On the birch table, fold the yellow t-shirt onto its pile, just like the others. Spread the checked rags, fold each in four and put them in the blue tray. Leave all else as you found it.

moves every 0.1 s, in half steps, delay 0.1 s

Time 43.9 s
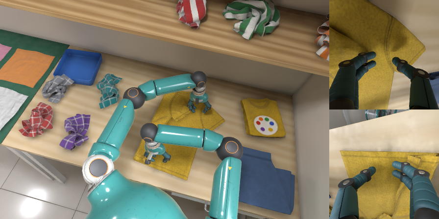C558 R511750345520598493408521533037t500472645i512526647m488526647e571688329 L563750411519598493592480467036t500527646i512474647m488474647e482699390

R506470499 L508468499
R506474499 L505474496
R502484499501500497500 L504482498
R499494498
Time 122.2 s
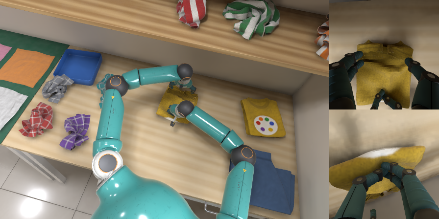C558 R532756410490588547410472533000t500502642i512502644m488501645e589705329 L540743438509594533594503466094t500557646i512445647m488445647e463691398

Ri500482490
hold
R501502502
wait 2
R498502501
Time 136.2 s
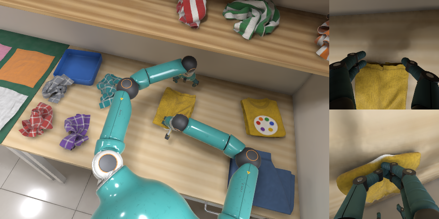C558 R525758394490588547410472533000t500502642i512501644m488501645e594707327 L545742449508595531594503466075t500546646i512454647m488454647e473693398

L495484471494500501500t500501500i500505500m500505500
L496484469494500501500t500502500
L495486469493500499500t500499500m500502500
L498490481t500497500
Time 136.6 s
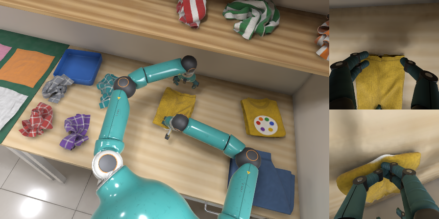C558 R525758394490588547410472533000t500502642i512501644m488501645e594707327 L544739442509596527594501466070t500545646i512458647m488458647e470691398

L499498494t500496500i500503500m500503500
Lt500498500i500501500m500501500
hold
Li500499500
L500500500
R500500500 L502500499
R500494500497498499500 L503500497
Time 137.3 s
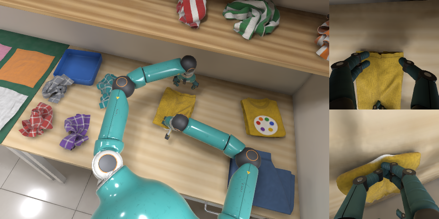C558 R525758394490588547410472533000t500502642i512501644m488501645e594707327 L544739441509596526594501466066t500542646i512459647m488460647e470691398

R499488498497498497500 L503502497t500498500i500502500m500502500
R501482497497498497500 L505502496t500494500i500505500m500505500
R501478497 L506502493498498501500t500498500i500502500m500502500
R502476499495500498500 L506502493m500499500
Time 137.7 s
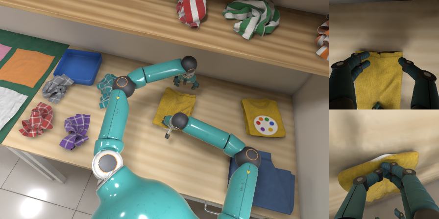C558 R525755394491589545409474532000t500502642i512501644m488501645e593704327 L545739440509596526594501466060t500539646i512462647m488462647e471691398

R504478498494500496500t500518488i500485492m500484491 L507504492499500503500t500501500m500499500
R504480498494498496500t500506495i500494496m500494496 L507506490
R506484499494498496500t500491502i500506501m500506501 L507506490t500499500i500501500m500501500
R504488500492498497500t500486503i500510502m500510502 L506506489
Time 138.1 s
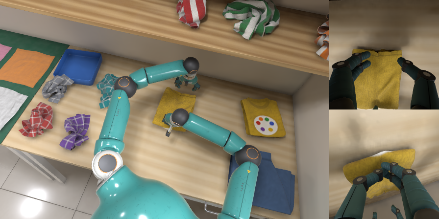C558 R526751393492591541408478533000t500500642i512502645m488502645e592701328 L546740438507596525594502467061t500539646i512462647m488461647e472691397

R506492499492498497500t500486503i500510502m500511502 L506508489498500501500t500497500i500502500m500502500
R508494498492498497500i500509501m500509501 L507508486499500503500t500494499i500505499m500505499
R512496501491500495500t500492501i500508501m500508500 L507510486t500498500i500502500m500501500
R512498501491500495500 L507510486t500501500m500501500
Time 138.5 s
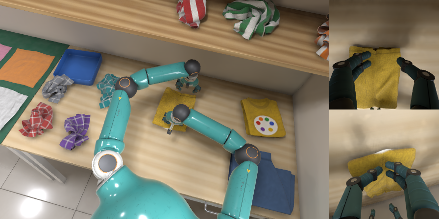C558 R528749393494594535407482533010t500486645i512513646m488513647e590699328 L548741435506597525594503467054t500535645i512465646m488464646e473692397

R513498500491498495500t500493500i500507500m500507500 L505512487498500501500t500502500
R515498500491498495500 L506512484499500503500t500501500
R516498501491500495500t500493500i500507500m500507500 L506512484m500501500e504496500
R516498501491500495500i500506500m500506500 L504512485t500499500
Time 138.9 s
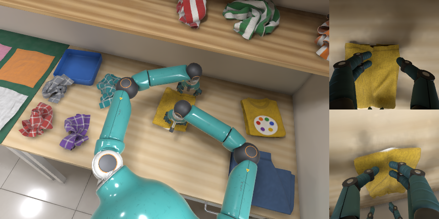C558 R531748393497596528407487533024t500479645i512520646m488520646e589698329 L549744432505597525594504466056t500537645i512464647m488464646e474692397

R519498502491498495500t500493500i500507500m500507500 L504512485
R519500502491498495500t500494500i500506500m500506500 L503514488499500503500
R519500502491500495500t500493500i500507500m500507500 L503512488i500501500
R516500501494500496500t500495500 L503512488
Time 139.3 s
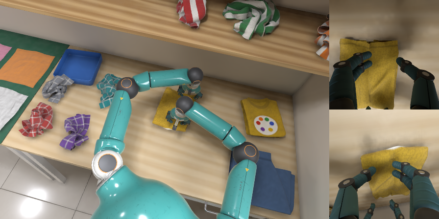C558 R535748393500598522406493533040t500471645i512528647m488528647e588697329 L550747429504597524594505467055t500536645i512464647m488465646e475693397

R514500502494500496500t500494500i500506500m500506500 L504510489
R512500503495500498500t500496500 L502508490501500502500
R507500501497500497500 L501506493
L501504497
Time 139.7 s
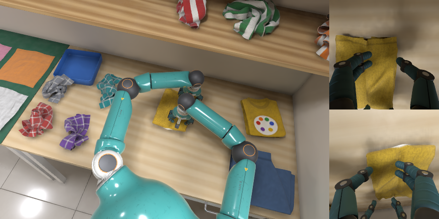C558 R538748393502598518406496534052t500465645i512534647m488534646e587697329 L550749427503597525594506467054t500536645i512465647m488465646e475693397

R500500500
hold
hold
R500506500 L498506501
R501512502 L498512501
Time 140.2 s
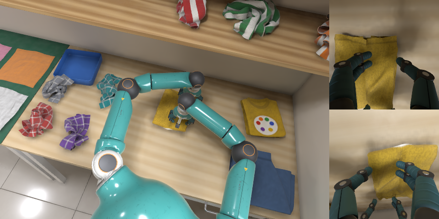C558 R538748393503598517406497534053t500465645i512534647m488534646e587697329 L550749427503597525594506467054t500536645i512465647m488465646e475694397

R503518501 L496516502
R503522501501500502500 L496518502
R503522501 L495520503
R503522501 L496520502499500498500
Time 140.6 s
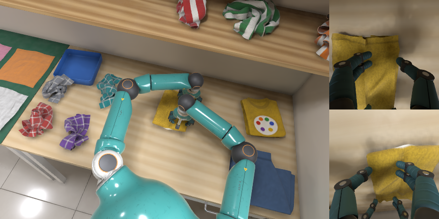C558 R539752394502598518406496533053t500465645i512534647m488534646e588700329 L549753427503597525594506467054t500536645i512465647m488465646e474696398

R503518501 L496516500
R503516501 L496512500
L498508501
R500504500
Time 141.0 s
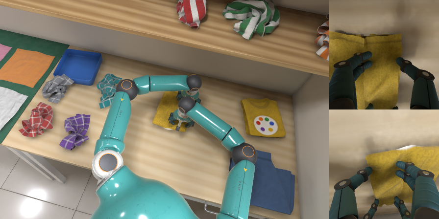C558 R539756394502598518406496533053t500465645i512534647m488534646e588702329 L549756427504597524594505467054t500536645i512465647m488465646e473697398

hold
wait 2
R501504502 L501504502
R501508502 L501506502
R501508502 L499508503
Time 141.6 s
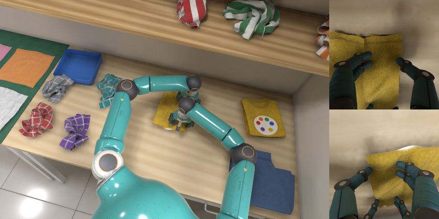C558 R539756394502598518406496533053t500465645i512534647m488534646e588702329 L549757427504597524594505467054t500536645i512465647m488465646e473697398

R501508502 L499508503
L499508503
L501508502
R500506500 L501508502
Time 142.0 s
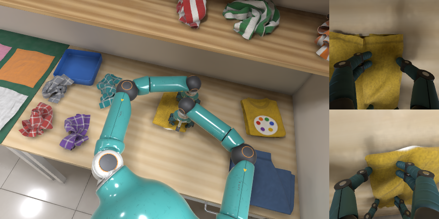C558 R539757394502598518406496533053t500465645i512534646m488534646e588703329 L549758428504597524594505467054t500536645i512465647m488465646e473698398

L500510504t500499500
R501508502 Lm500501500
Rt500502500i500499500m500498500 Lt500498500i500502500m500502500
R499508503t500507499i500495500m500495500 Lt500492499i500507499m500507499
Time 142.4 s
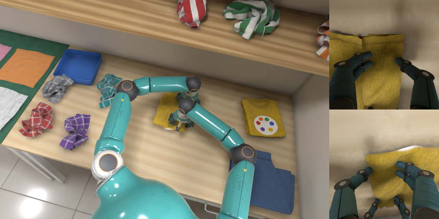C558 R539757394502598518406496533053t500465645i512534646m488534646e588703329 L549759428504597524594504466053t500535645i512465647m488465646e473698398

Rt500515497i500489498m500489498 L496508502t500483497i500513498m500513498
R497508503t500522494i500482497m500483496 L495508503t500475492i500520495m500520495
Rt500522493i500481496m500481495 Lt500478493i500518496m500519496
R498506501t500513497i500486498m500487498 L497506503t500488497m500513498
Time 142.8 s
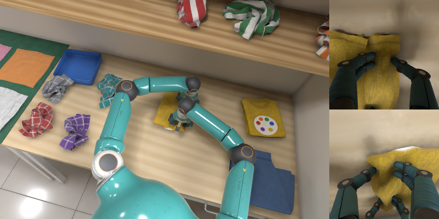C558 R538758395502598518406496533024t500482642i512523644m488522644e588703330 L548759428504597524594505467019t500516640i512481644m488478643e473699398

R500506500t500503500i500493500m500494500 L499506503t500497501i500504500m500506500
R500508500t500499502i500497501m500498501 L499506503t500504503i500498502m500500502
R500508500t500499502 L497506503t500510504i500493503m500495503
R498508501t500496502i500501501m500502501 Lt500512504i500492503m500493503
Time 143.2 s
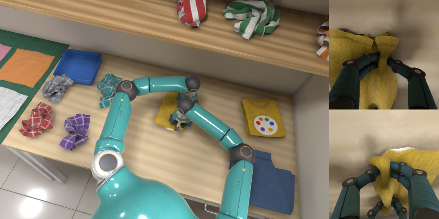C558 R538757395502598518406496533016t500484642i512518644m488517644e587703330 L548759428504597524594505467014t500514642i512483644m488483644e473699398

R499510503t500494503i500503502m500504502 L495508504t500509503i500495502m500494503
R499510503t500494502i500504502m500505502 Lt500506503m500494503
R496508502t500498501i500503501m500502501 L495510503t500500501i500502500m500497502
Rt500504499i500499500m500499500 L495510503t500492498i500507498m500503500
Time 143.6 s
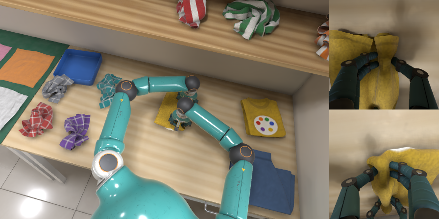C558 R538757395502598518406496533023t500479645i512519645m488519646e587703330 L548759429504597525594505467028t500524646i512478647m488481645e472699398

R496508502t500510497i500495499m500494499 L495510503t500483494i500513496m500509498
R496508502498500501500t500517494i500489498m500489497 L495510503t500478491i500517494m500514496
R496508502t500523489i500483494m500482493 L496508502t500478490i500517494m500516495
R496508502t500522489i500483494m500482493 L498508501t500483492m500514496
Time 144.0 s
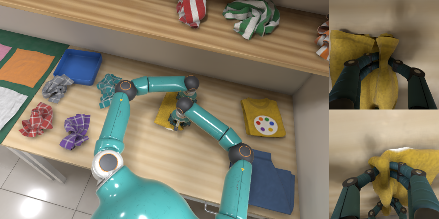C558 R537758395502598518406496533012t500486643i512516645m488516645e586703330 L546759429504597525594505467009t500513642i512488644m488486644e471699398

Rt500521489i500482493m500482493 L498508501t500481491i500515494m500515495
R498508501 L498508501
R498510501t500522489i500482493m500482493 L498508501t500478489i500517493m500517494
R496508502 L496508502t500477488
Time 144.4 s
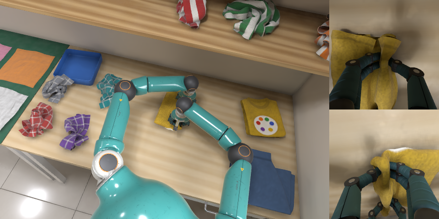C558 R536758395502598518406496533009t500488642i512514644m488514644e586703330 L546759429504597525594505467008t500513643i512489644m488487644e471699398

R496508502i500482493m500482492 L496510502m500518493
R496510502t500522488m500481492 L496510502i500518492
R496510502i500482493 L495508503
R496508502 Lt500476487
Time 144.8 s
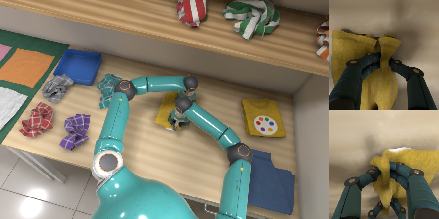C558 R536758396502598518406496533008t500488642i512514644m488513645e585703330 L546759429504597525594505467007t500513643i512489645m488488644e470699398

R496508502 L497510503
Rt500523488 L497510503
hold
Ri500482492
hold
hold
L496508502
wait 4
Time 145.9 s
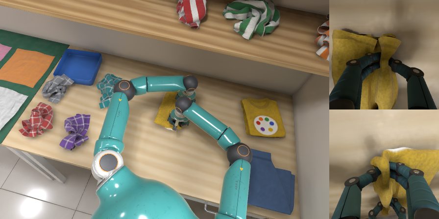C558 R536758396502598518406496533008t500488643i512514644m488513645e585703331 L545759429504597524594505467007t500513643i512489645m488488644e470699398

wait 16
R495506503 L497506503
R492504502499500498500 L497502503
R492500502 L496498502499500498500
R492496502499500498500 L496492502
R492494502498500496500i500481492 L498488501498500496500m500518493
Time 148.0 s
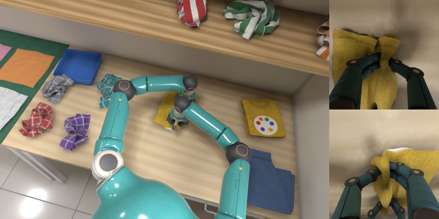C558 R535757396503598518406497533008t500488643i512514644m488513645e583702331 L545759430504597524594504467007t500513643i512489645m488488644e469698399

R493490503498500496500 L501484502
R495488503498500496500 L501482502498500496500
R496484502497500495500m500481492 L500480500497500495500
R496482502497500493500 L500480500497500493500i500518492
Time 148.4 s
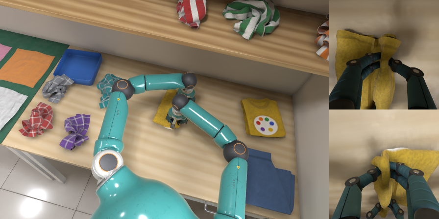C558 R533755397506598516406500534008t500489643i512514645m488514645e580700332 L545755430507597523594501466007t500513643i512489644m488488644e468697399

R496480500497500493500t500523487 L498478501498500492500
R498480501497500493500m500480491 L498476501498500492500m500519492
R498478501498500492500 L500474500496500491500
R500476500498500490500 L500472500496500491500
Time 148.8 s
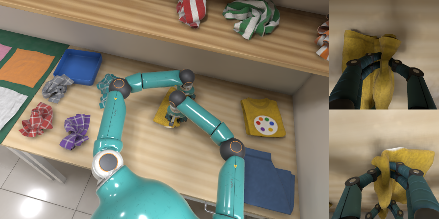C558 R533750397511598514406506534008t500488643i512514645m488513645e575697333 L545750430512597521594495466007t500513643i512490644m488488644e465695399

R500472500497500488500 L500472500495500489500
R504470498494500487500 L505468497496500486500t500475486
R508468498494500487500 L508466498495500485500
R512466497495500485500 L512464497492500484500
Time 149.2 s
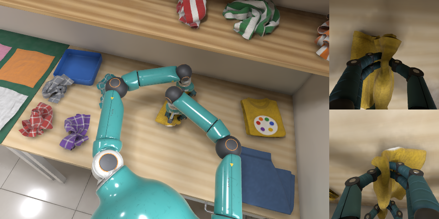C558 R534744396519598511407515533008t500488643i512514645m488513645e570693333 L546743430521596518593486466007t500513643i512490644m488489644e461694398

R515462495493500481500 L516462497494500483500
R519462493493500481500 L517462494494500483500
R519464493493500481500 L519464493493500481500
R522466494493500481500 L523466492493500481500
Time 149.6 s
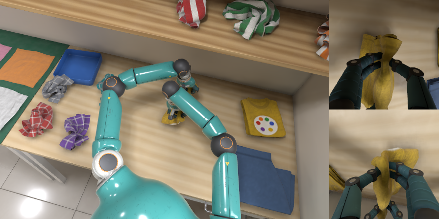C558 R537735395531595507410528533008t500488643i512513645m488513645e564688333 L549735428533593513591473467007t500513644i512490644m488489644e459693398

R522468494493498481500 L523470492494500483500
R523472492494498483500e486472493 L523472492494500483500
R524476491495500485500e491468491 L523476492493500485500
R527478492495500485500e491468491 L525478493493500485500
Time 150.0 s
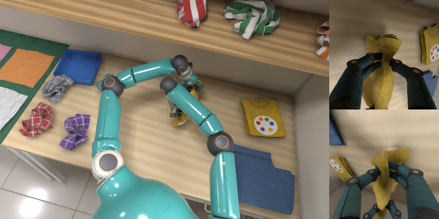C558 R542729393543590503414540531008t500488643i512513645m488513645e561682332 L554729426545589509586460469007t500514644i512490644m488489644e459693398

R527480492495500485500e494476492 L529478491496500486500t500474486
R529482491494500487500i500481492e501482493 L528482489496498486500i500517492
R528482489495500489500e506484495 L530482488496498486500
R529484491497500488500e506480493 L529484491495500489500
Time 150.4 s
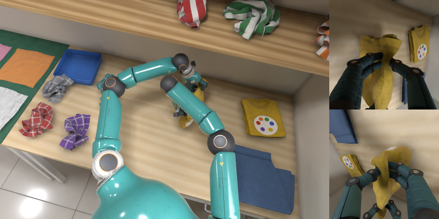C558 R549724391552586499418550529008t500488643i512513645m488513645e561677331 L561724424553584506582451471007t500514644i512491644m488489644e460693398

R531486490497500488500t500524487e507476490 L529486491495500489500i500517492
R528488489495500489500 L529488491497500488500
R526488490496500491500 L528488489498500490500
R526490490497500493500 L526490490497500493500
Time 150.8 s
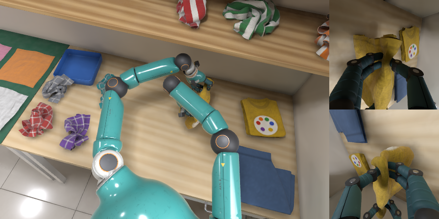C558 R555721389558581497422557528008t500488643i512513645m488513645e563674329 L567721422560580504578443472007t500514644i512491644m488489644e463694398

R524492491497500493500 L523492492497500493500
R521494493498500492500 L521494493497500493500
R517496494499500494500 L517496494
R510496498498500496500 L510498498500500496500
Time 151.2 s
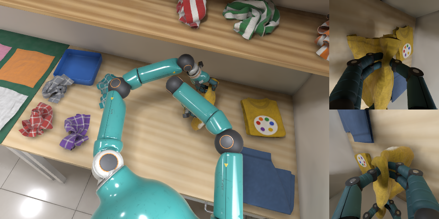C558 R560719387562578496425561527008t500488643i512513645m488513645e565673329 L572719420563577502575440473007t500514644i512491644m488489644e465695398

hold
L500500500500500500500
hold
hold
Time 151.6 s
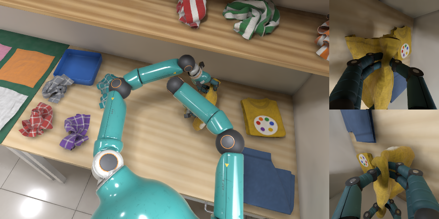C558 R561719387563577495426562526008t500488643i512513645m488513645e566673329 L573719420564577502574439473007t500514644i512491644m488489644e466695398

hold
hold
hold
hold
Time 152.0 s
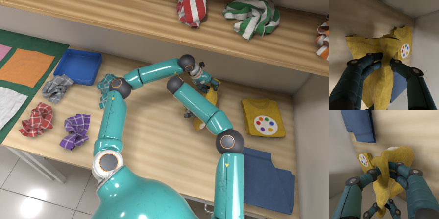C558 R561719387563577495426562526008t500488643i512513645m488513645e566673329 L573719420564577502574439473007t500514644i512491644m488489644e466695398

hold
hold
hold
hold
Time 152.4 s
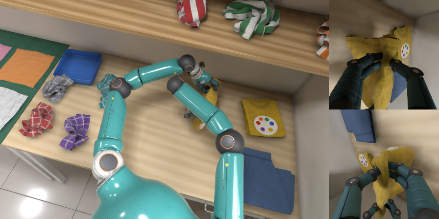C558 R561719387563577495426562526008t500488643i512513645m488513645e566673329 L573719420564577502574439473007t500514644i512491644m488489644e466695398

hold
R507496501499498498500 L503496503498498496500
R513492505500496496500 L508492507497496495500
R519490509498494492500 L511488510498494492500
R523488511498494490500 L514486511500492491500
R526486512499492489500 L516486515498492490500
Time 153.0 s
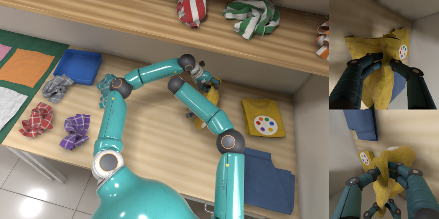C558 R564717388566575497428565523008t500488643i512513645m488513645e566672328 L575717421567574504572435476007t500514644i512491644m488489644e467695398

R526486512499492489500 L518484516497492488500
R531486514499490487500 L520484515499490487500
R531486514499490487500 L521486517499490487500
R534486515499490487500 L522488519498490486500
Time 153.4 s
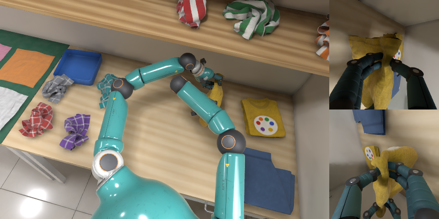C558 R571714391573569501432571518007t500488643i512513645m488513645e567671328 L579714425573568507568429481007t500514644i512491644m488489644e469696398

R534488517498490486500 L522490519498488486500
R536492516498490486500e503494497 L522490519498488486500e506500499
R536494516498488486500 L524492518498490486500
R535494514498488486500 L524494518498490486500
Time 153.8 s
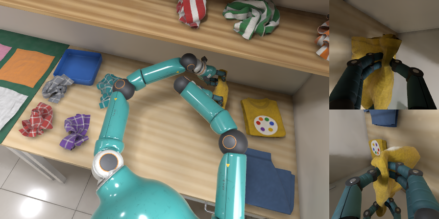C558 R578711395579561505439578512007t500488643i512513645m488513645e568670327 L584711429579561512562422488007t500514644i512491644m488489644e470696398

R534496515498490486500 L524496518498490486500
R534498515499490487500 L521496517498488486500
R534498515499490487500 L521496517498490486500
R531498514499490487500 L520496515499490487500
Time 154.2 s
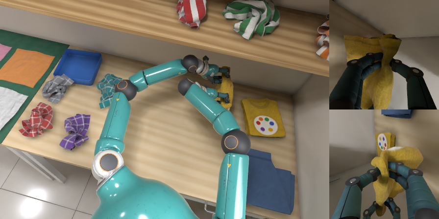C558 R586710398584553510446584507007t500488643i512513645m488513645e571670327 L589710433583553517554416494006t500514644i512491644m488489644e472698398

R528498513497490488500 L518498516499490487500
R526500512498492490500 L516500515499492489500
R522500510500494491500 L514500511498494490500
R519500509498494492500 L513500509498494492500
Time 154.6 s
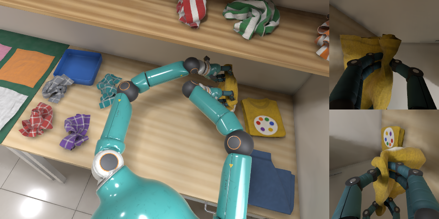C558 R592710401587546515453588502007t500488643i512513645m488513645e573671327 L593710436586546522547412498006t500514644i512491644m488489644e474700398

R517500508499494494500 L510500508499494494500
hold
hold
L500498500499500498500
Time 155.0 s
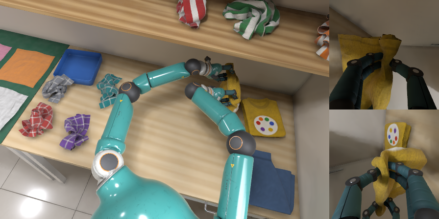C558 R595709402588544517456590501007t500488643i512513645m488513645e575671326 L595710437587543524544410500006t500514644i512491644m488489644e475701398

hold
hold
B501497500
B504492499
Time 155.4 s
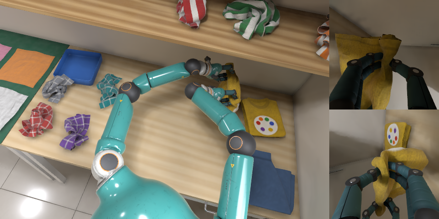C558 R595709402588544517456590501007t500488643i512513645m488513645e575671326 L595709437587543524544410500006t500514644i512491644m488489644e476701398

B507486497
B509480496
B512476496
B514472496
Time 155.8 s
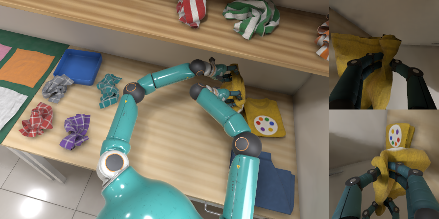C558 R603709400589543516456590501007t500488643i512513645m488513645e584671324 L604709436588543523544410500006t500514644i512491644m488489644e485701397

B515468495
B516466494
B517465493
B517464494
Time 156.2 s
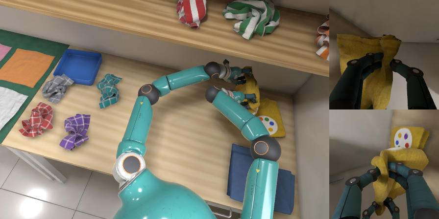C558 R621709396589544515456590502007t500488643i512513645m488513645e601671321 L622709432588543522544410499006t500514644i512491644m488489644e504701395

B517464494
B516466494
R500500500499500498500 B515469494
L498500501 B513472495
